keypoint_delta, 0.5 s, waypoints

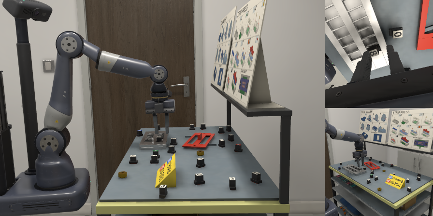R -11 272 1228, 3 100 0, 99 -3 -13, 31. Base. Camera 342, -1 15 99, 100 4 0

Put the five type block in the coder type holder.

R575464511572496548547483495
